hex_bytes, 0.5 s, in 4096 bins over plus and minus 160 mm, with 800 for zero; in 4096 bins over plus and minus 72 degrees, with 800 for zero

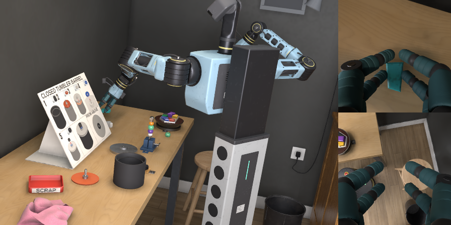R 365 387 2312, -49 85 21, 38 0 92, 29, tips 19 -23 131, 19 22 131, -19 23 131, -19 -23 131. L -254 669 2165, -53 85 -4, -8 -1 100, 5, tips 19 13 130, 19 -8 129, -19 -18 132, -19 18 131. Base. Camera 719, 3 29 96, 99 -12 0

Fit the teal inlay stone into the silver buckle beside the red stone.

800800800800800800BD28008008008008008008008008008008008003AB74531E5D17FFB84F61800800800800800800800800800800800800800800800
